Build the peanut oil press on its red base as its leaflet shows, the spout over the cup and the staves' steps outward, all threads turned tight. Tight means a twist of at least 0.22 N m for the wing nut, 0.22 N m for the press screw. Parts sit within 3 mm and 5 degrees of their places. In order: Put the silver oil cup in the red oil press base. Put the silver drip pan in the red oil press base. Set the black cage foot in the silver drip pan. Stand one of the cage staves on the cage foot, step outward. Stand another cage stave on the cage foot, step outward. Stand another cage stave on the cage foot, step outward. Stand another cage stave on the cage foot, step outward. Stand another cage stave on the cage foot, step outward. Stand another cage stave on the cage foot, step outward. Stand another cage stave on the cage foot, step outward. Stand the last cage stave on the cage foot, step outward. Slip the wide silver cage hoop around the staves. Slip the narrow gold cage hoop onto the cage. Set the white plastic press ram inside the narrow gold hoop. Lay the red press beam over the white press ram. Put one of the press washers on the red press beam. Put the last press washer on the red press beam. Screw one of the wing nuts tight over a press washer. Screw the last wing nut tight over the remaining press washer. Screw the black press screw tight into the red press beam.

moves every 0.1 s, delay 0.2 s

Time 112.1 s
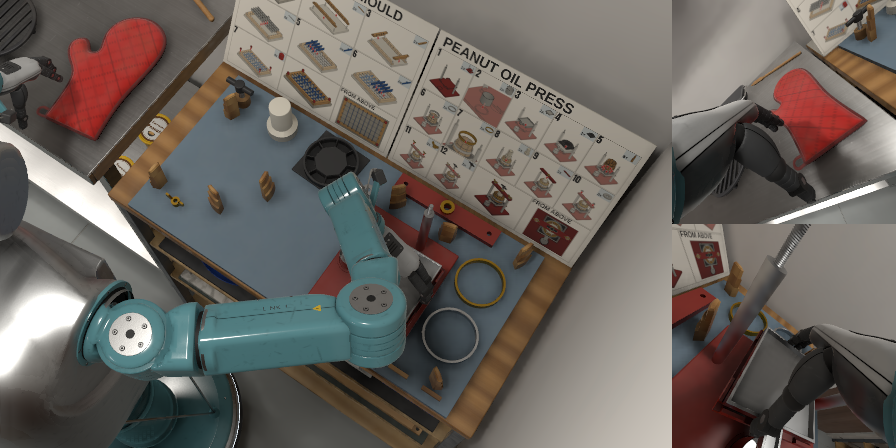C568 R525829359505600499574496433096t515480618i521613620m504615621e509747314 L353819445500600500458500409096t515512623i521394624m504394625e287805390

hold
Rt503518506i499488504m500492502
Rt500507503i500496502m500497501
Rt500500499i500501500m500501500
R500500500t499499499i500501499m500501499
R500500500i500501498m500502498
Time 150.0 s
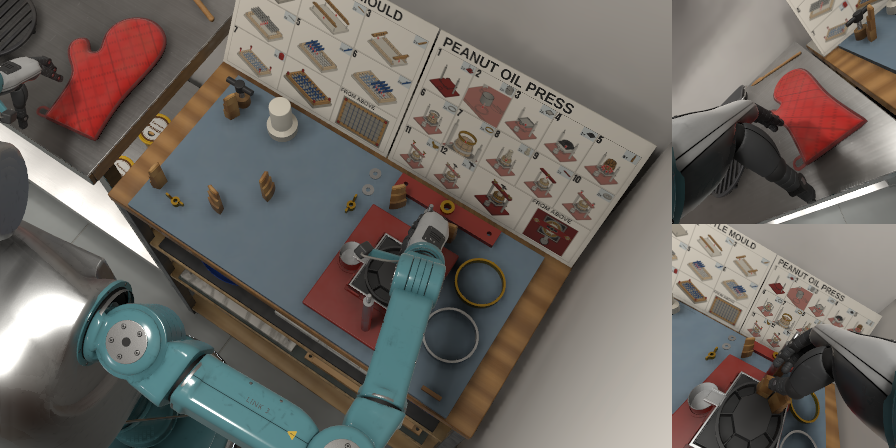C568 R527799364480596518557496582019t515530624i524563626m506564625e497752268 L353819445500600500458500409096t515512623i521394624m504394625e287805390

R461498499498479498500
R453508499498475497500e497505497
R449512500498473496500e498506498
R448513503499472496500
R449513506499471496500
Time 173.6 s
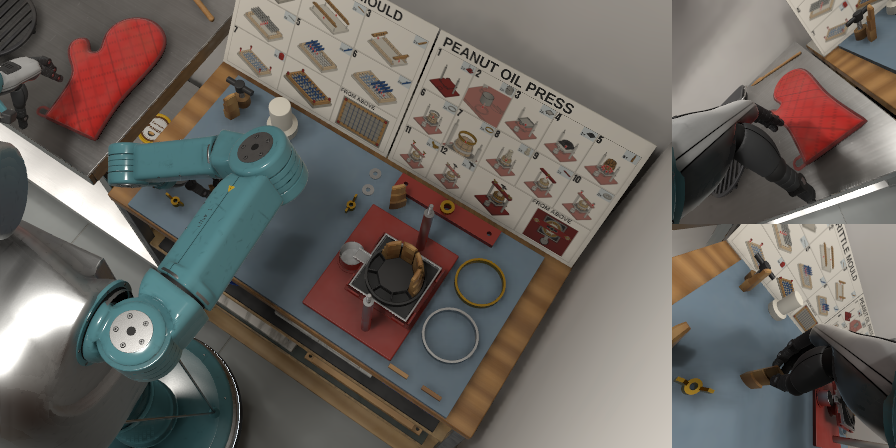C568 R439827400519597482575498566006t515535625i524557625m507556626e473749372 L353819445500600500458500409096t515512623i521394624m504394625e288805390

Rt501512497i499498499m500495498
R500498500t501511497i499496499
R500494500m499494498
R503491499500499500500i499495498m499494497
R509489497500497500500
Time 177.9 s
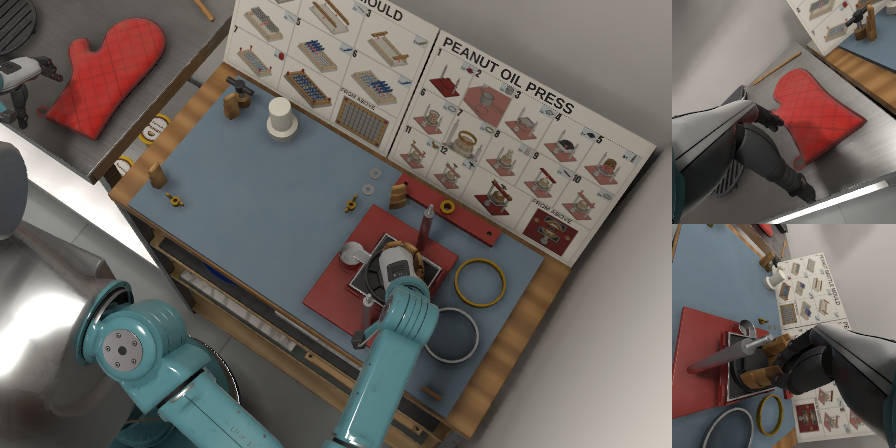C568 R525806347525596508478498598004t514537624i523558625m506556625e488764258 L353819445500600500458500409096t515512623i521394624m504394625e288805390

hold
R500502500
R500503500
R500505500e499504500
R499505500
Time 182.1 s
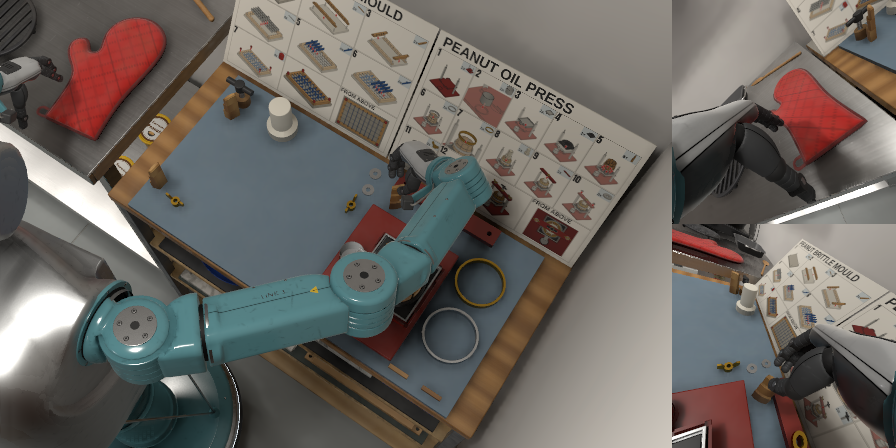C568 R527820401474596497478497597019t515530624i524564625m507564626e506755326 L353819445500600500458500409096t515512623i521394624m504394625e288805390

R500517500
R500510500
R500505500
hold
hold
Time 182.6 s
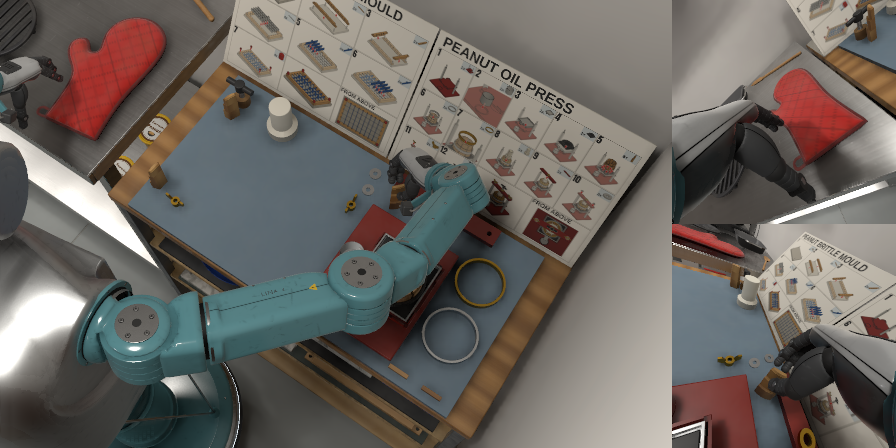C568 R527827401474596497478497597019t515530624i524564625m507564626e505759328 L353819445500600500458500409096t515512623i521394624m504394625e288805390

hold
Rt500503500i500499500m500497500
Rt500505500i500496501m500494500
Rt500505500
Rt500505500i500495500m500494500
Rt500504500i500493500m500494500
Rt500504500i500493500m500494500
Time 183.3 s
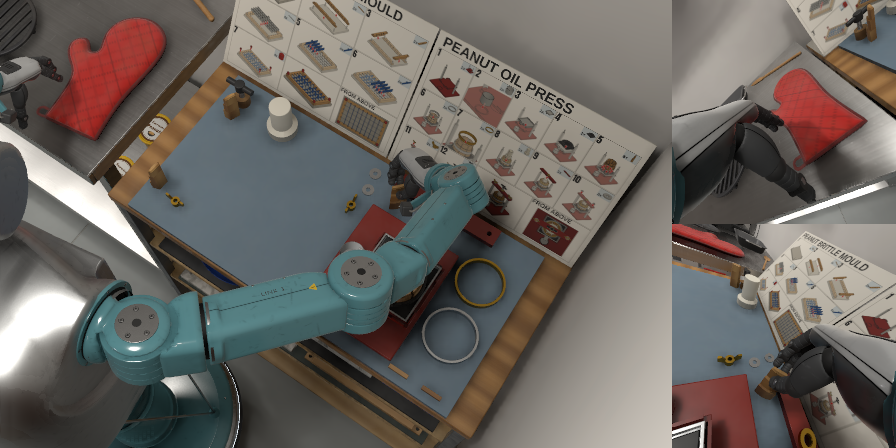C568 R527827401474597497478497597010t515534624i524560626m507559626e505759328 L353819445500600500458500409096t515512623i521394624m504394625e288805390

Rt500501499i500498499m500498499
Rt500506498i499498498m499498498
Rt501511496i499498498m499497497
Rt501513496i499496498m499495497
R500499500t501511497
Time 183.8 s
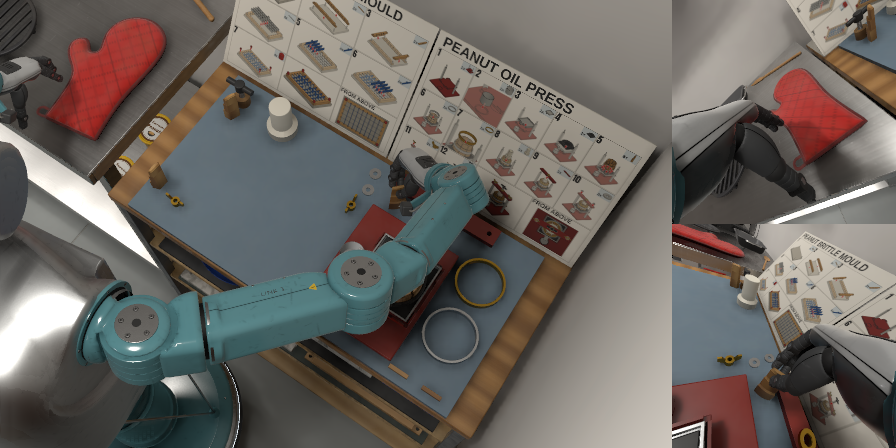C568 R527827401474597497478497597006t515535624i524556625m506556626e505759328 L353819445500600500458500409096t515512623i521394624m504394625e288805390

R500496500
R500491500
R499484499
R497478497499501500500
R491475492499504500500
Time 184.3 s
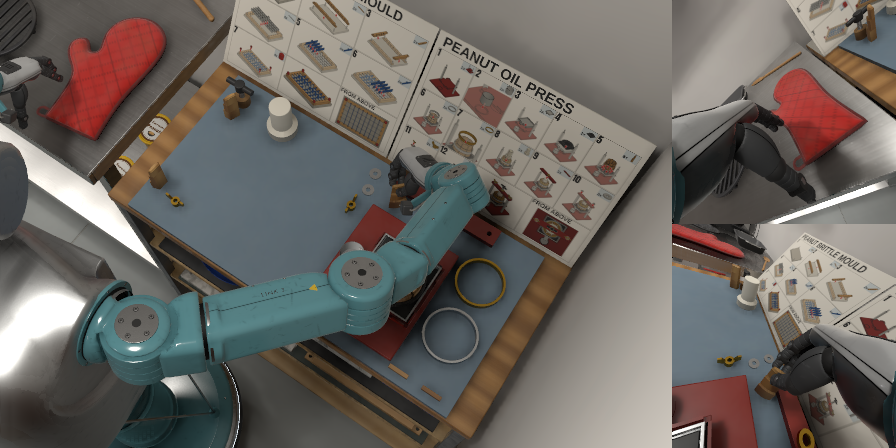C568 R527824401474597497477497597005t515537624i524557625m506556625e506757326 L353819445500600500458500409096t515512623i521394624m504394625e288805390

R484476485500508500500
R475480477500512500500
R468484471500515500500
R465485466500517501500
R466483463501518501500
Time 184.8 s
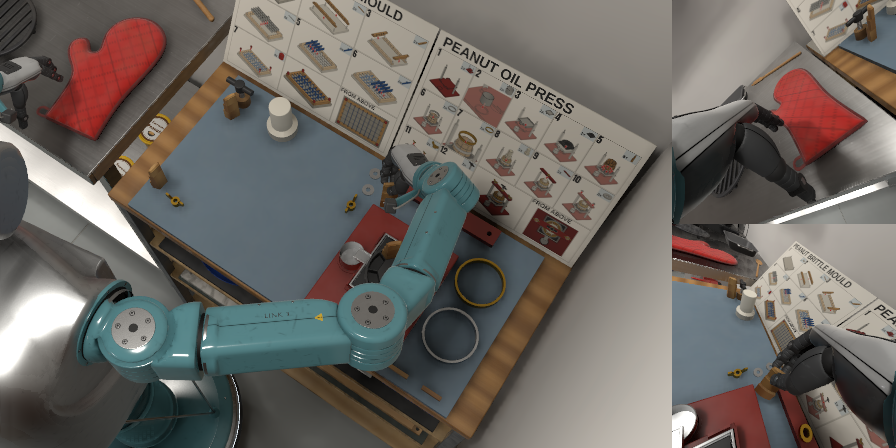C568 R519813393475597500491498600005t515537624i524557625m506556625e509748303 L353819445500600500458500409096t515512623i521394624m504394625e288805390

R475482459501520501500
R485482455500521501500
R499482453500520501500
R510483454500519501500
R517484455499518501500
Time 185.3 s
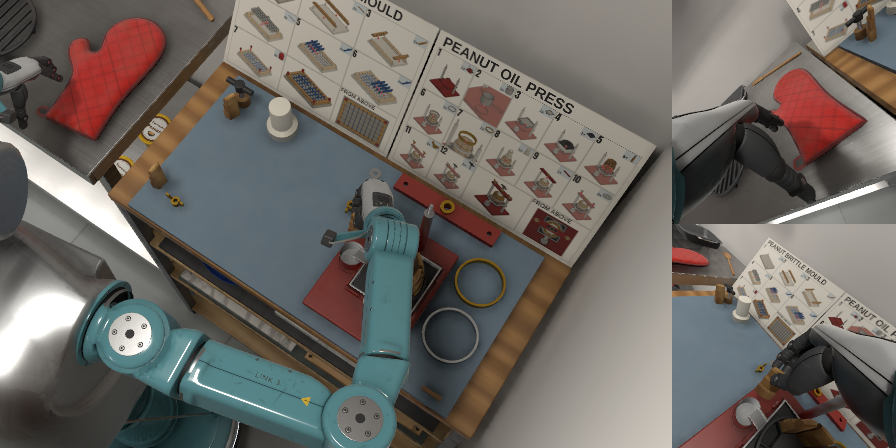C568 R507804372477597510527497596005t515537624i524557625m506556625e499749270 L353819445500600500458500409096t515512623i521394624m504394625e288805390

R520486457499517501500
R518493464499514500500e477505474
R513502473500510500500e483506483
R508512484500506500500
R505519491499503500500
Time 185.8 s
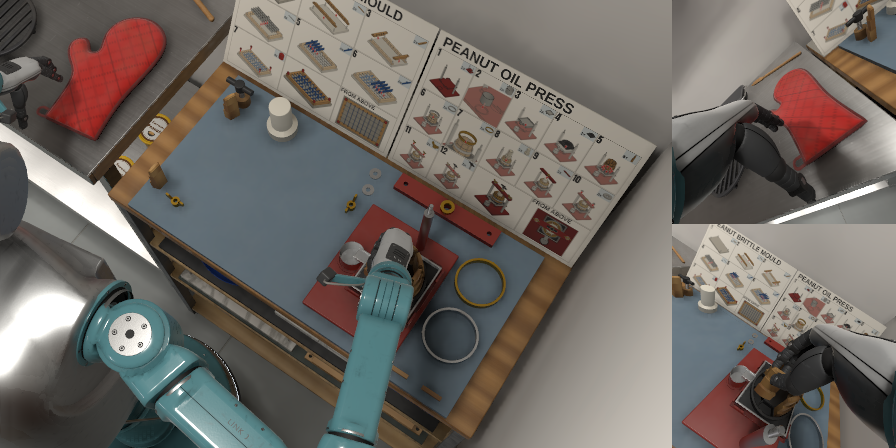C568 R515797351480597517555497584005t515537624i524557625m506556625e486751253 L353819445500600500458500409096t515512623i521394624m504394625e288805390

R502517496
R501510500
R500504500500500500500
R500501500
hold
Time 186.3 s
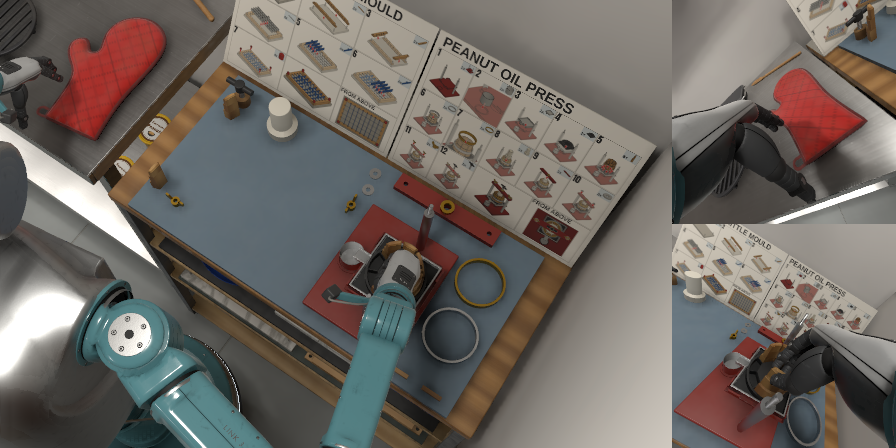C568 R517804347481597517558498581005t515537624i524557625m506556625e485751253 L353819445500600500458500409096t515512623i521394624m504394625e288804389

hold
R500500501
R501501502500499500500
R502502503500498500500
R502502503500497500500
R502501503499497500500
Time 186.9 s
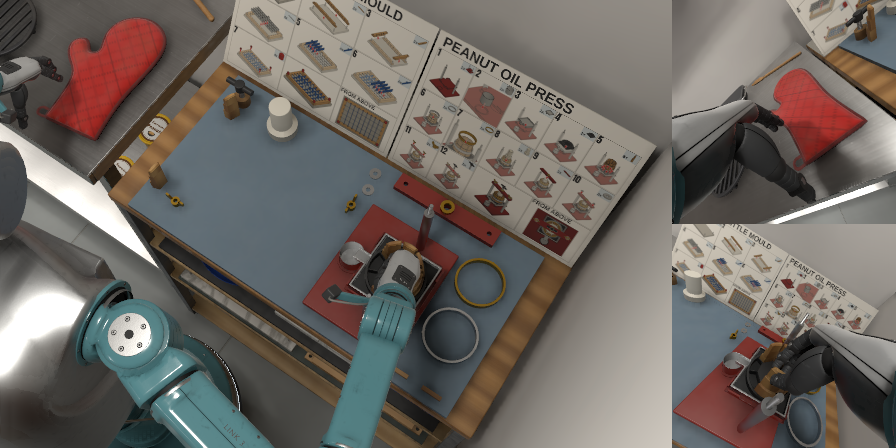C568 R518805348481597517557497582005t515537624i524557625m506556625e486751253 L353819445500600500458500409096t515512623i521394624m504394625e288804390

R502501504499498500500
R502502503500498500500
R501504501
R500504500
R500504500
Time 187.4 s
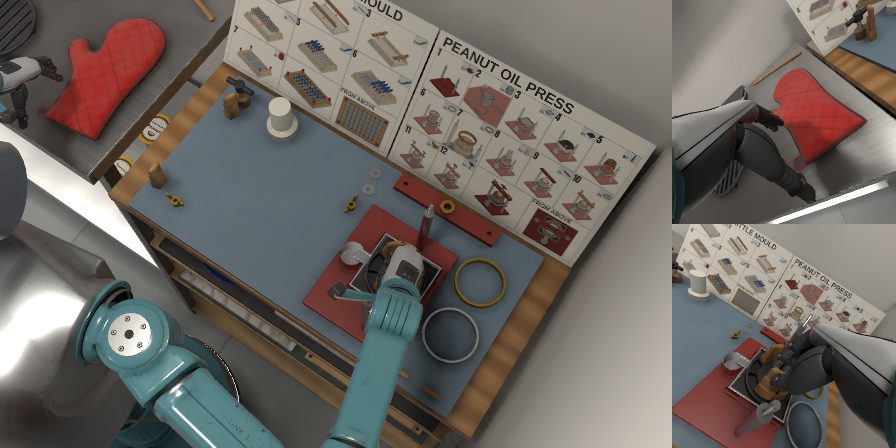C568 R519806349480597515554498584005t515537624i524557625m506556625e488750255 L353819445500600500458500409096t515512623i521394624m504394625e288804390

R500504500
R500504500
R500505500
R500505500t500511496m500495498
R500505500
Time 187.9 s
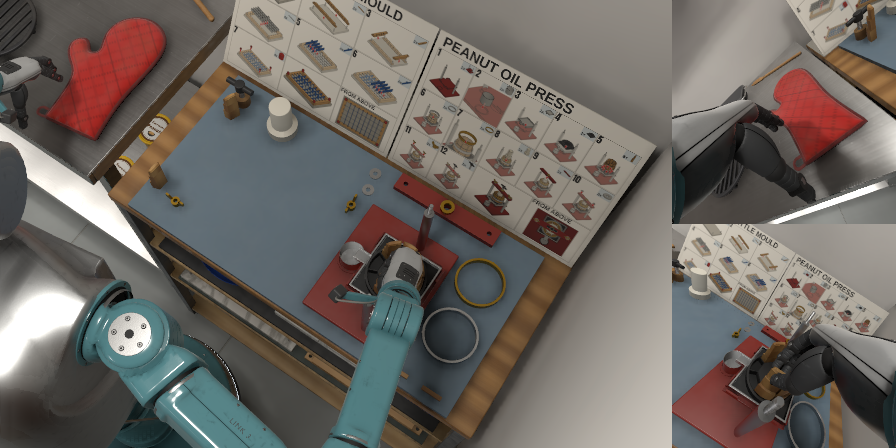C568 R519808349480597515553498584005t515537624i524557625m506556625e488750256 L353819445500600500458500409096t515512623i521394624m504394625e288804390

R500505500
R500504500
hold
R500501500
hold
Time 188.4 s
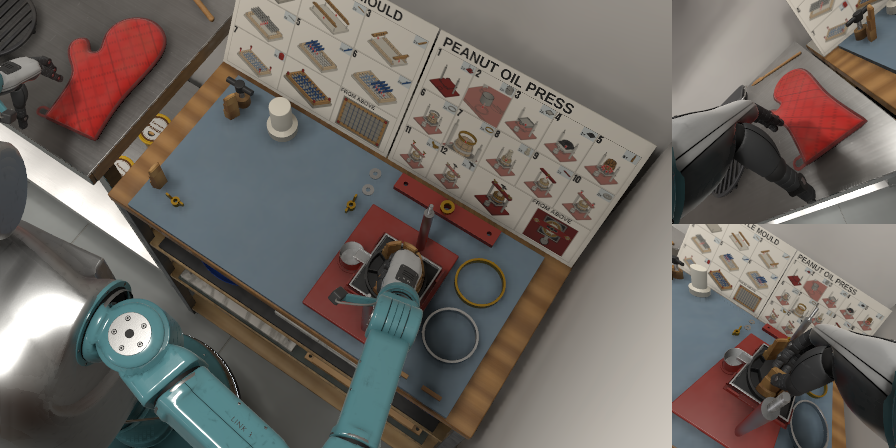C568 R519810349480597515553498584004t515537624i524557625m506556626e488750256 L353819445500600500458500409096t515512623i521394624m504394625e288804390

hold
R500500500t500506498i499497499m500497499
Rt500501500i500499500m500499500
R500499500t500499500i500501500m500501500
R500498500t500499500i500502500m500502500
R500497500t500498500i500503500m500503500
R500494500t500498500i500503500m500503500
R499488502t500495500i500505500m500506500e499504499
R496483505499498500500
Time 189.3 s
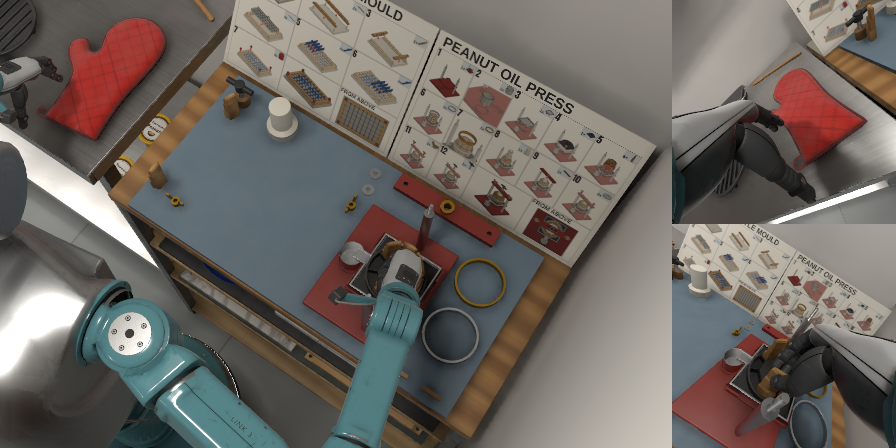C568 R518809349480597515553498584011t515534624i524560625m507559626e488750256 L353819445500600500458500409096t515512623i521394624m504394625e288804390

R490487514499495499500
R483494524499493498500
R476501534499490498500
R471505541499487498500
R468507544499486497500
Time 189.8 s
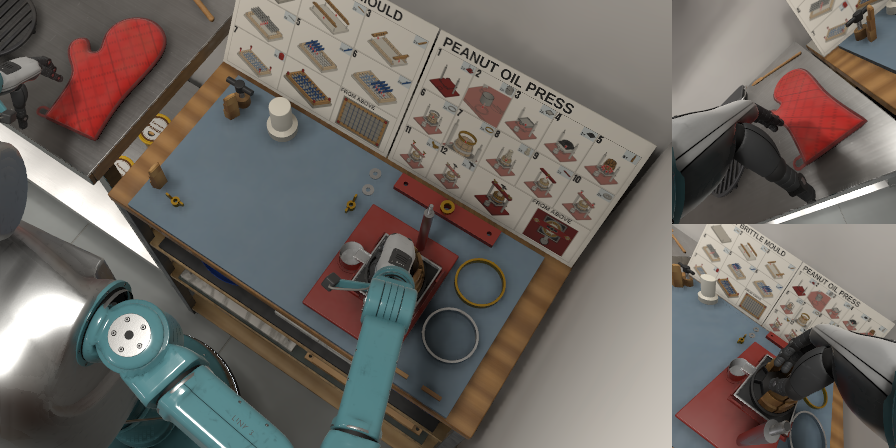C568 R513804356481597512547498588019t515530624i524564625m507564626e493750261 L353819445500600500458500409096t515512623i521394624m504394625e288805390

R467506545499486497500
R467506544499486497500m500500499
R468506544500486497500
R468507544500486497500
R468507544500486497500
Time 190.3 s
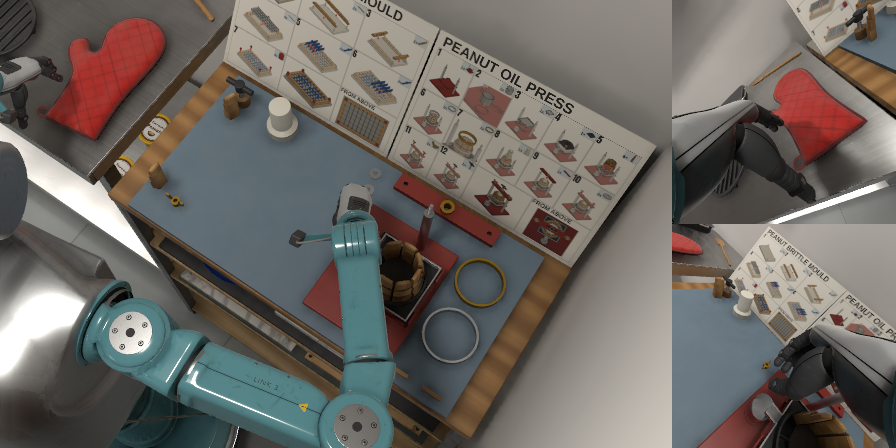C568 R496807379483598505523499597019t515530624i524564625m507564625e505748284 L353819445500600500458500409096t515512623i521394624m504394625e288805390

R468506545500486497500e508498556
R468506544501486497500e504495555
R468506544501486497500
R468507544501486497500
R468507544501487497500
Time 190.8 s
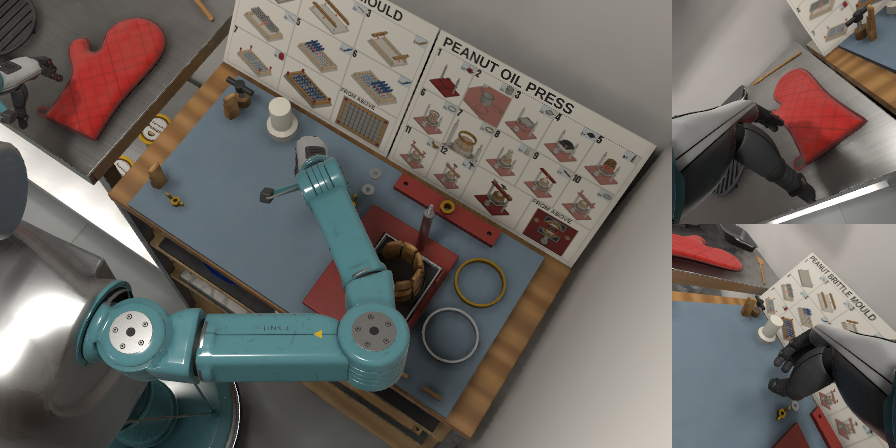C568 R478811405489599501494498600019t515530624i524564625m507564625e509746314 L353819445500600500458500409096t515512623i521394624m504394625e288805390

R468506543501487497500
R467506543501486497500
R468506544501486497500
R468506544502486497500e474505548
R468506543502486497500e471507545
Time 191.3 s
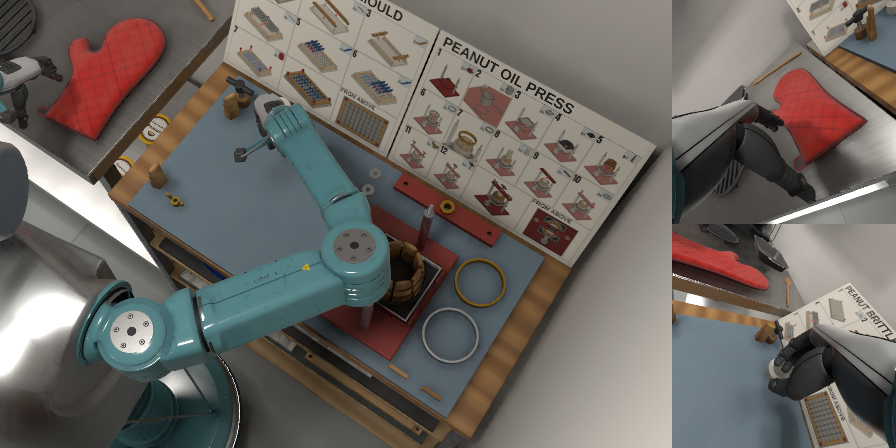C568 R462814426493600500471499596019t515530624i524564625m507564625e501749342 L353819445500600500458500409096t515512623i521394624m504394625e288805390

R469506541502487497500e468511542
R472507538502488497500e467514537
R479508529502491498500e473512526
R487510518502495499500
R495508508501498500500
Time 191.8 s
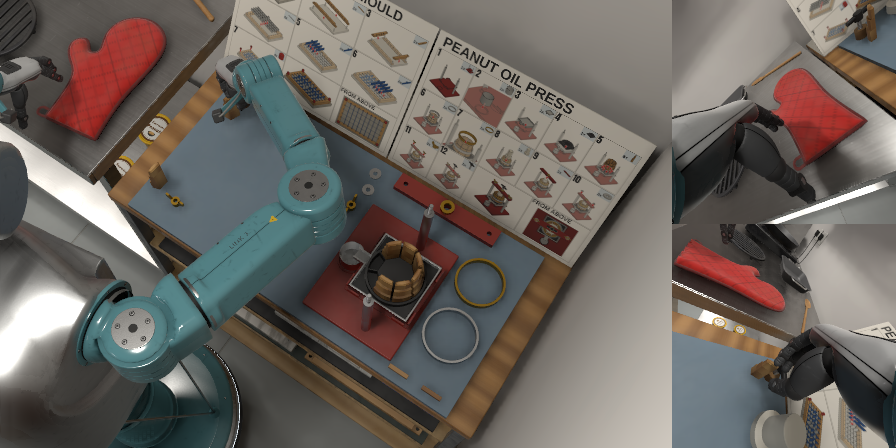C568 R446818448498600501449498586019t515530624i524564625m507564625e484754363 L353819445500600500458500409096t515512623i521394624m504394625e288805390

R499506503
hold
hold
hold
R501508499501500499500
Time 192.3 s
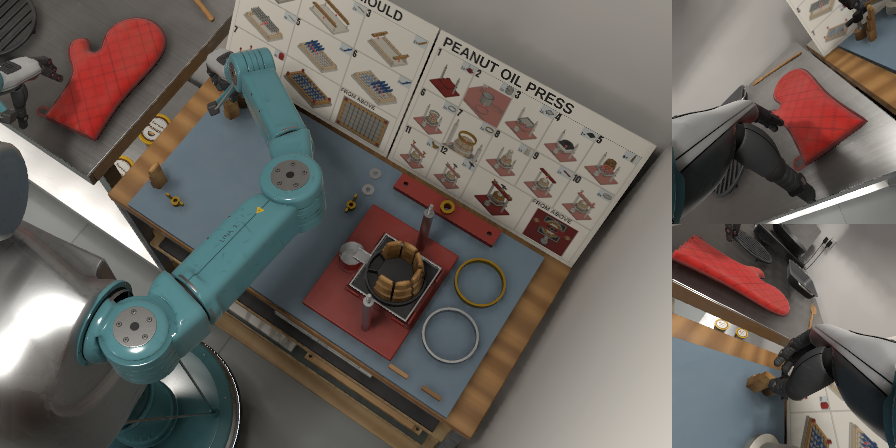C568 R444821451498600502446498584019t515530624i524564625m507564625e482757365 L353819445500600500458500409096t515512623i521394624m504394625e288805390

R502515499
R501515499
R500509500
hold
hold
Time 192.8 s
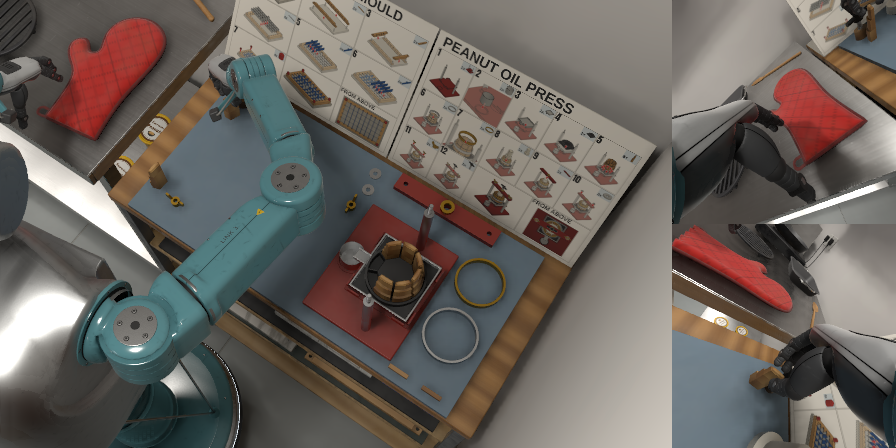C568 R444827451499600502446498584019t515530624i524564625m507564625e481760365 L353819445500600500458500409096t515512623i521394624m504394625e288805390

hold
Rt500505500i500495500m500496500
hold
Rt500505500i500495500m500496500
Rt500504500i500495500m500496500
Rt500504500i500495500m500496500
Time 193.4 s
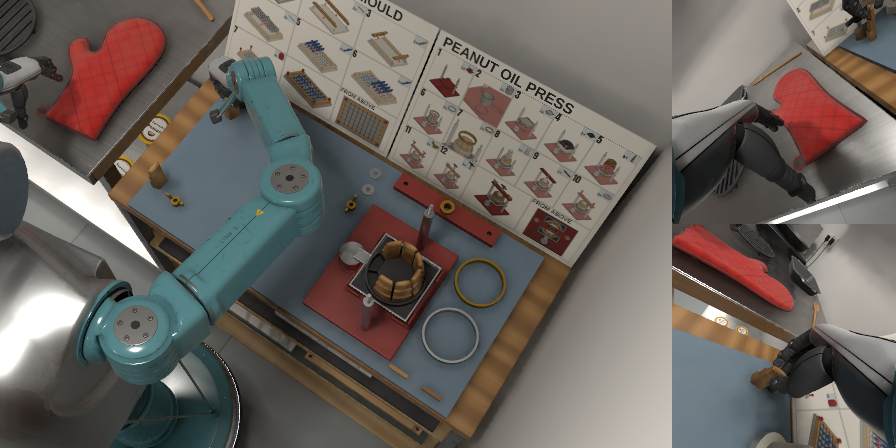C568 R444827451499600502446497584011t515534624i524559625m507560625e481760365 L353819445500600500458500409096t515512623i521394624m504394625e288805390

Rt500504500i500494500m500496500
Rt500499500i500499500m500495500
Rt501504499i499498499m500499500
Rt501509497i499497498m500498498
Rt501513496i499495498m499498498
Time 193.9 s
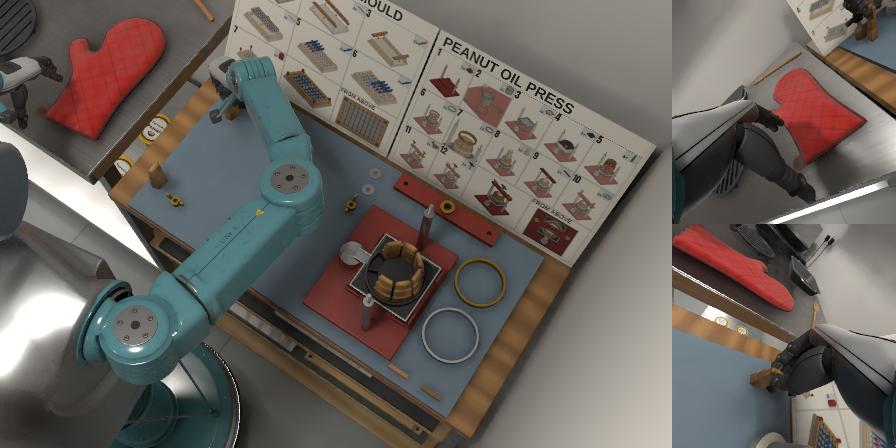C568 R444827451499600502446497584005t515535625i524555626m507556626e481760365 L353819445500600500458500409096t515512623i521394624m504394625e288805390

R500498500
R500494500i499494498m499495498
R502491498500499500500
R505491494
R513492485500498500500
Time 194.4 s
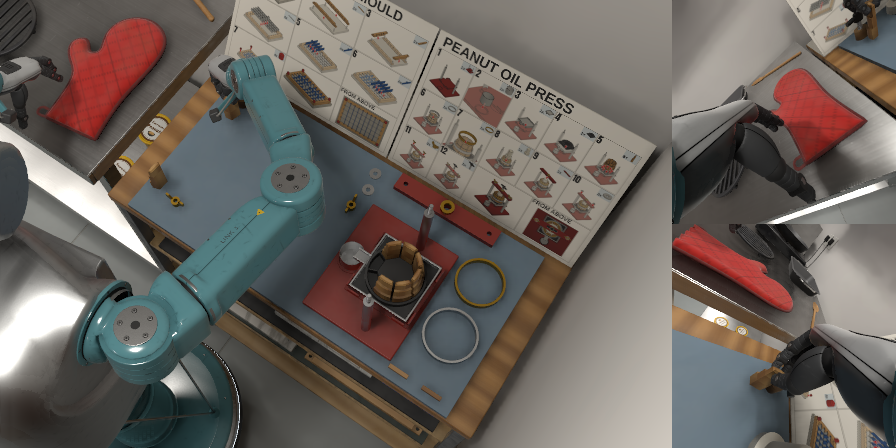C568 R445825450499600502446498584004t515537624i524555625m506557625e482759365 L353819445500600500458500409096t515512623i521394624m504394625e288805390

R522491473500496500500e526491475
R529490464500495500500e531490467
R532489461500495501500
R532489460499495501500
R532489459499495500500
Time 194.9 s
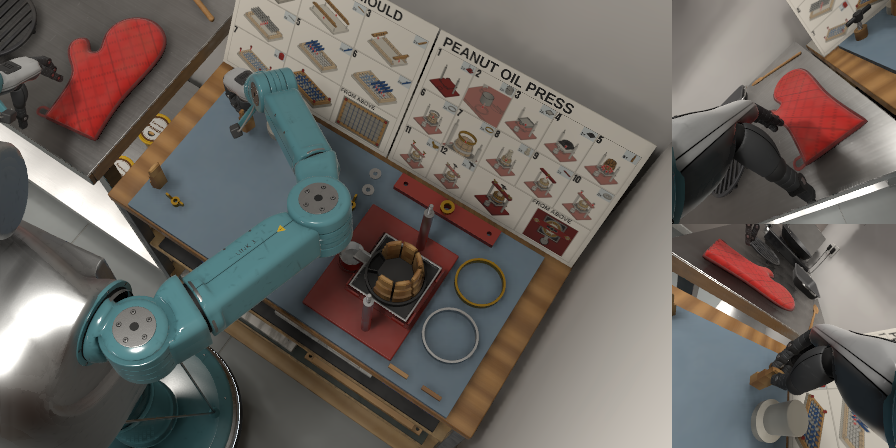C568 R458819434499600503440497580004t515537624i524555625m506557625e495755351 L353819445500600500458500409096t515512623i521394624m504394625e288805390

R533488459499495500500
R533488458499495500500e518495459
R533489459499495500500e515493458
R533489459500495501500e512494459
R533489459499494501500
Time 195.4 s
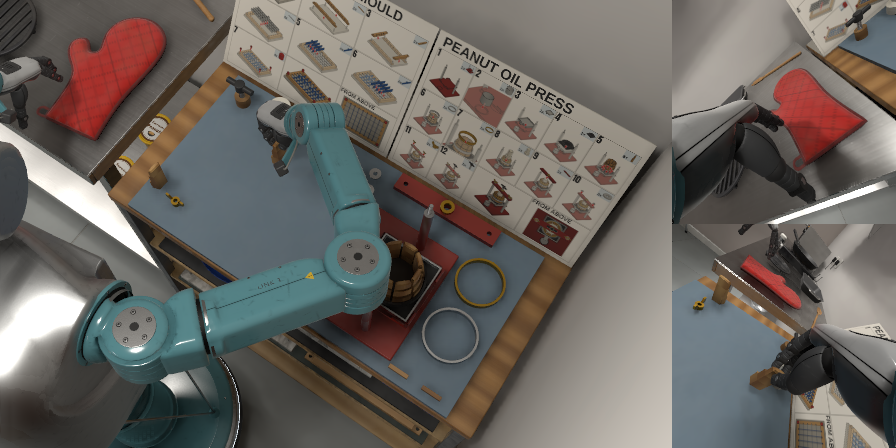C568 R474813415499600503434498575004t515537624i524555625m506557625e506753329 L353819445500600500458500409096t515512623i521394624m504394625e288805390

R533488459499494500500
R533488459499495500500
R533489459499495500500
R533489459499495500500
R533489460500495500500
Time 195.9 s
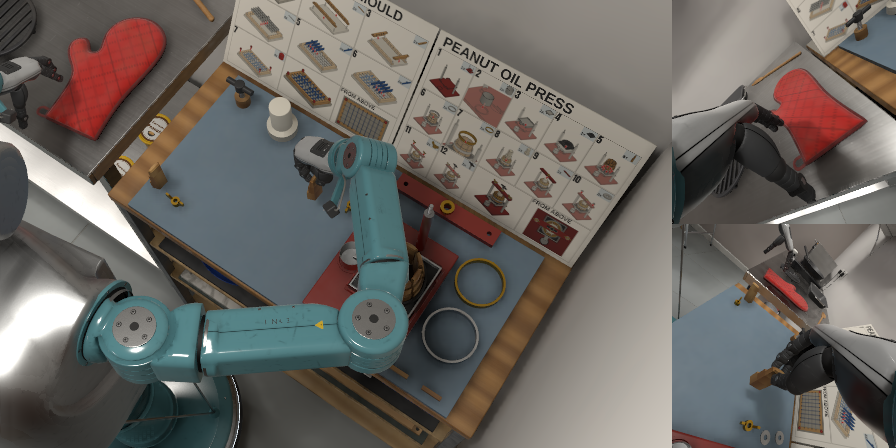C568 R493807391499600502426498567004t515537624i524555625m506557625e509751307 L353819445500600500458500409096t515512623i521394624m504394625e288805390

R533488460500495500500
R533489460499495500500
R531490462499495500500
R528492465499495501500
R522498473
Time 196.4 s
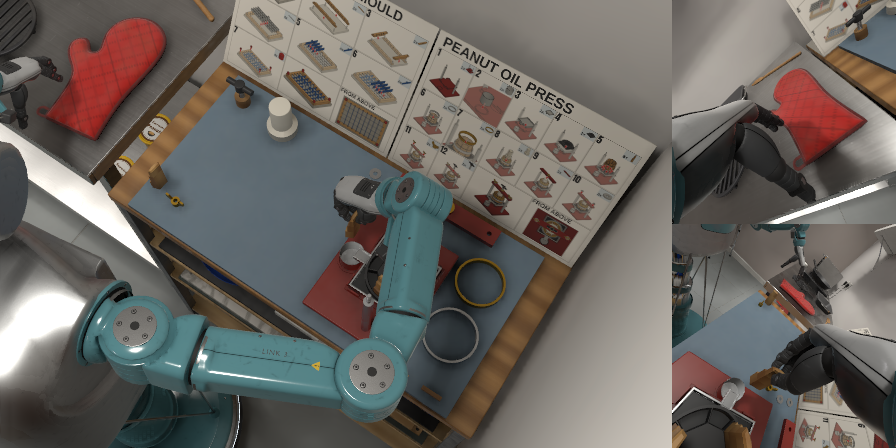C568 R508801372499600503421497561004t515537624i524555625m506557625e507748292 L353819445500600500458500409096t515512623i521394624m504394625e288805390

R514508484499498500500
R507512493
R502510498
R500505500
hold
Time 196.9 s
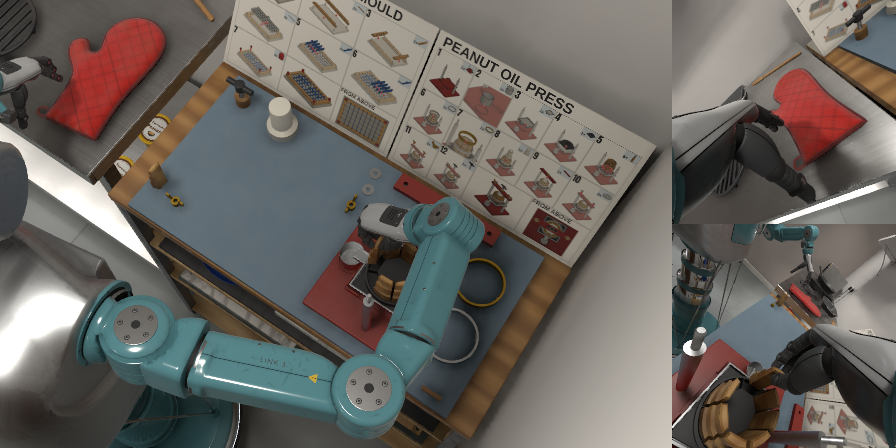C568 R515804364498600502419497558004t515537624i524555625m506557625e507749289 L353819445500600500458500409096t515512623i521394624m504394625e288805390

R500500500
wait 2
R501501500500501500500
R502502498501504500500
R502502497501507500500
R502502497501507501500
R502503498500505501500
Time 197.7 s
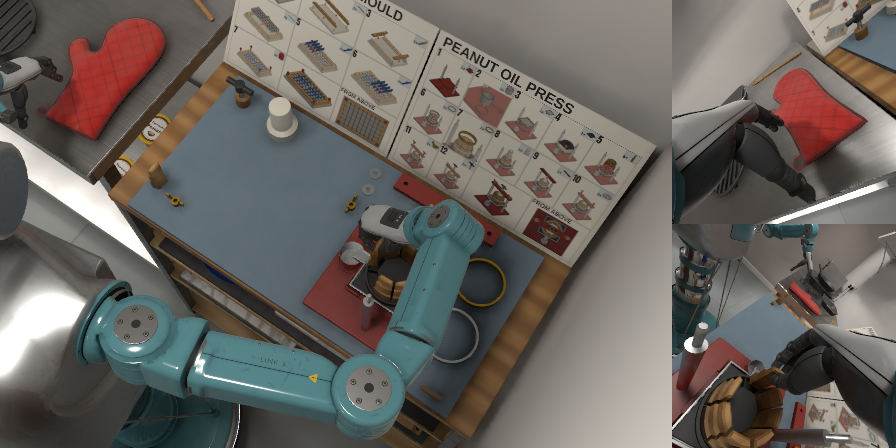C568 R516805363498600502422497562004t515537624i524555625m506557625e506748287 L353819445500600500458500409096t515512623i521394624m504394625e288805390

R501503499500503500500
R501503499
R500503499
R500504500
R500505500
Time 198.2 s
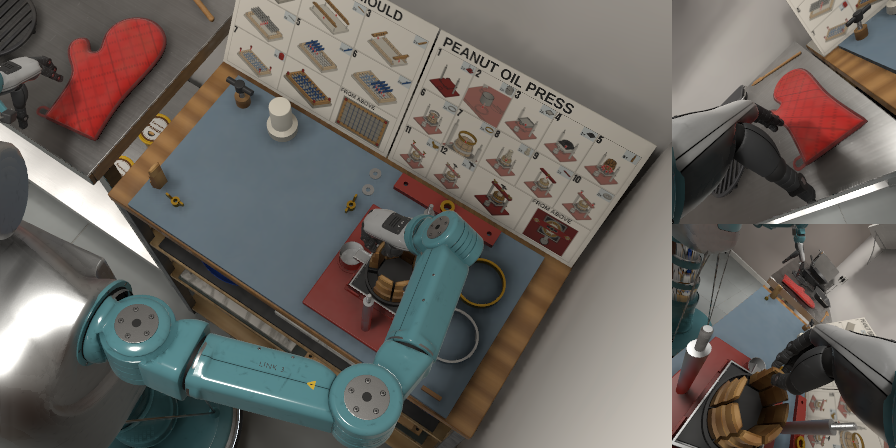C568 R516806362498600503425496566004t515537624i524555625m506557625e506748286 L353819445500600500458500409096t515512623i521394624m504394625e288805390

R500505500
R500505500
R500505500
R500505500i498493498
R500504500
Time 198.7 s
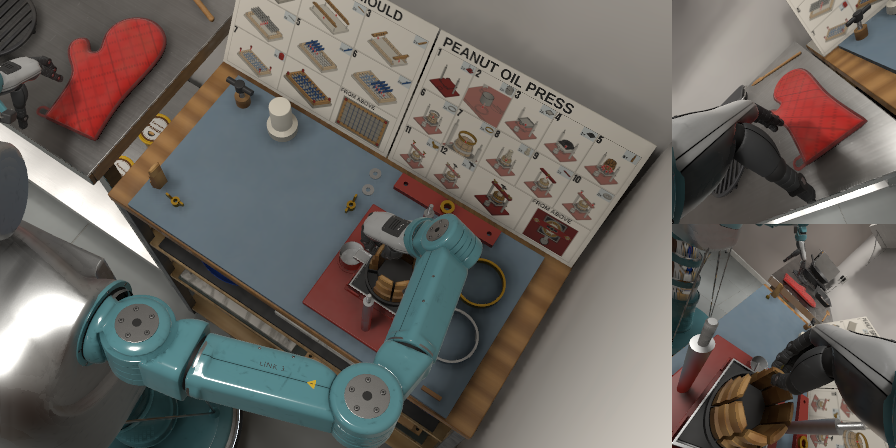C568 R516809362498600503425496566004t515537624i524555625m506557625e506749286 L353819445500600500458500409096t515512623i521394624m504394625e288805390

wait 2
Rt501505499i499497499m500498499
Rt501500500i501500500m500499500
R500500500t500499500i500501500m500501500
R500499500t500499500i500502500m500502500
R500497500t500498500i500503500m500503500
R500494500t500498500i500503500m500503500
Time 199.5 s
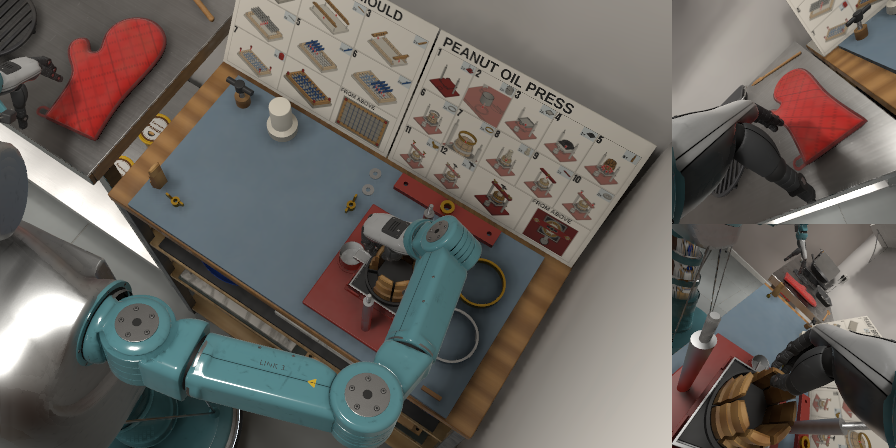C568 R516810362498600503425496566006t515535625i524556626m506557625e506749286 L353819445500600500458500409096t515512623i521394624m504394625e288805390

R498488501t500495500i500507500m500505500
R494483503
R484487508
R472495513
R461501519
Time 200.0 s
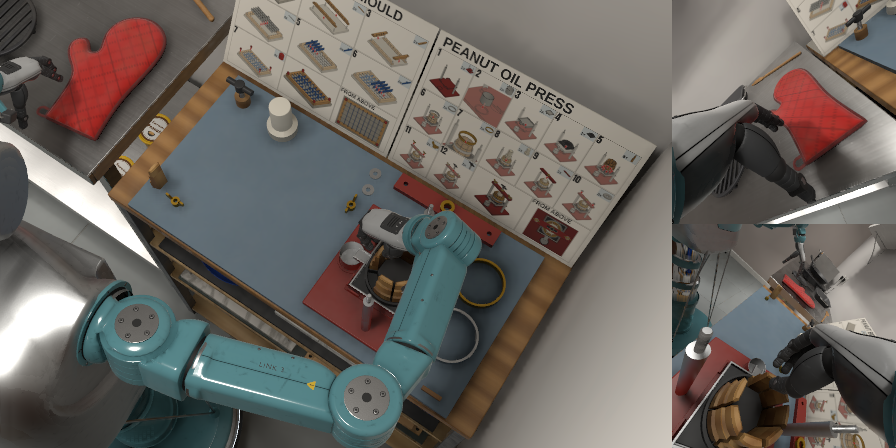C568 R514804363498600503425497566018t514531625i524563626m506563625e506748285 L353819445500600500458500409096t515512623i521394624m504394625e288805390

R453505522500499501500
R450507523
R450507523500499500500e505501516
R450507523e505499521
R450506524e505501524
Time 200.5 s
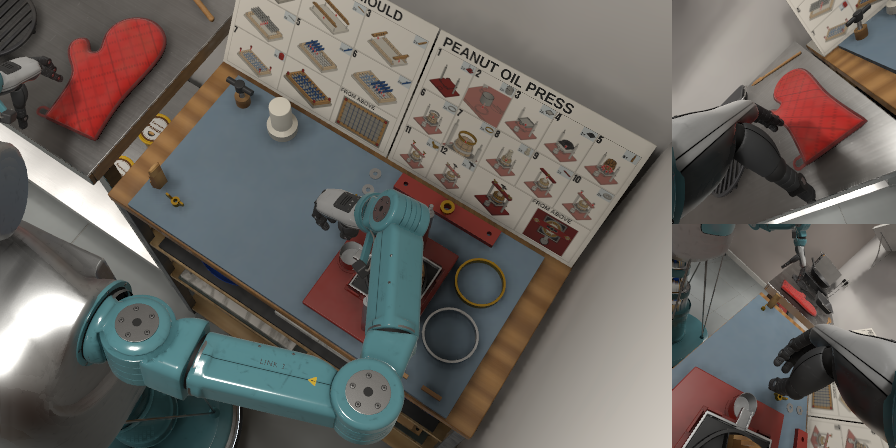C568 R492806374498600502425497566019t514530625i524564626m506564625e507749291 L353819445500600500458500409096t515512623i521394624m504394625e288805390

R450507523e504505529
R451507523500499501500
R450507523
R450507523
R450507523
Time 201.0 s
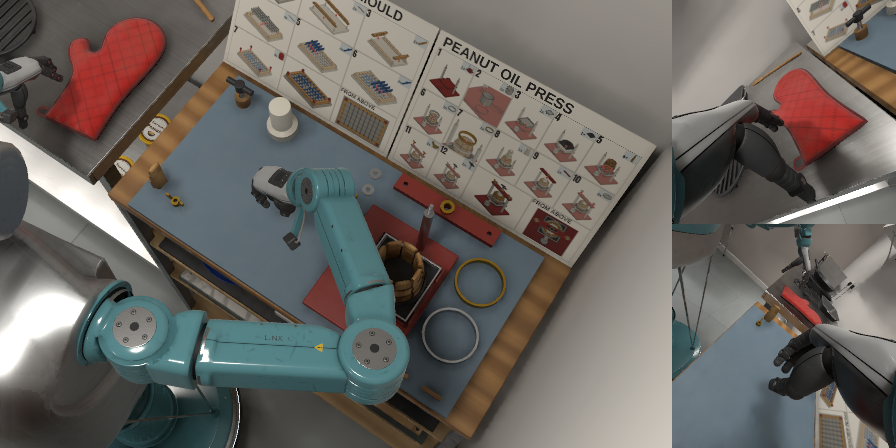C568 R463810387498600502424497565019t514530625i524564626m506564625e509751307 L353819445500600500458500409096t515512623i521394624m504394625e288805390

R450507523500499500500
R450507523e489504550
R451507523e486504549
R451507523e482506548
R451507523
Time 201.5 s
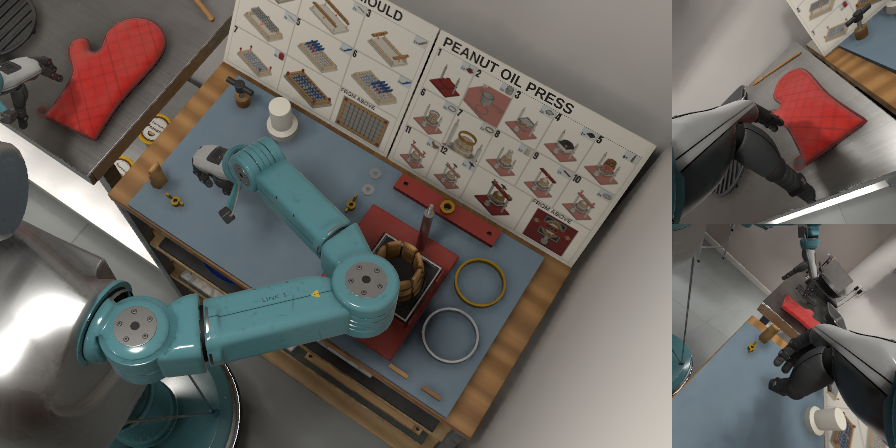C568 R439814398498600501423498564019t514530625i524564626m506564625e504754333 L353819445500600500458500409096t515512623i521394624m504394625e288805390

R452506523500499500500
R454507521
R465508516
R478509510
R491509504
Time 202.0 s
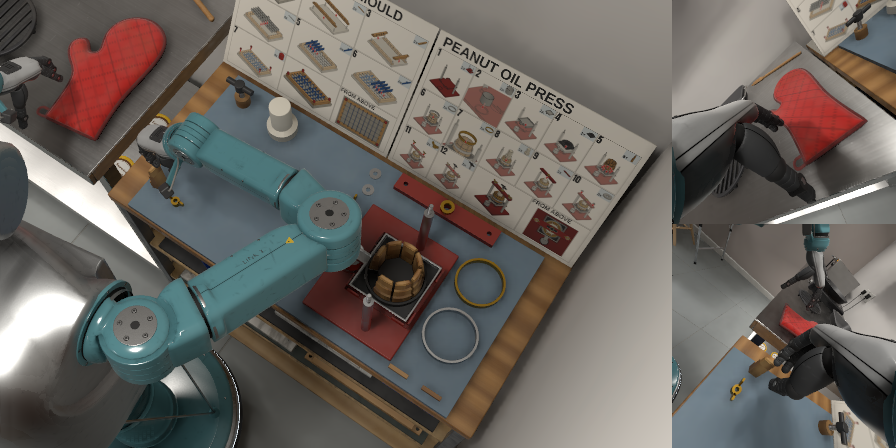C568 R413818410498600501422498563019t514530625i524564626m506564625e491759355 L353819445500600500458500409096t515512623i521394624m504394625e288805390

R498507501
hold
R500501500
hold
hold
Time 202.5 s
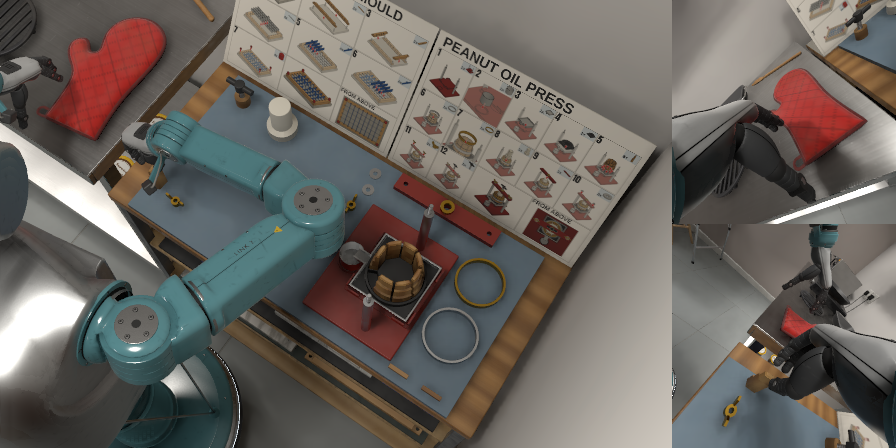C568 R410821412498600501423498563019t514530625i524564626m506564625e489761357 L353819445500600500458500409096t515512623i521394624m504394625e288805390

R500509500
R501517500
R501516500501499500500
R500509500
R500504500500500500500
hold
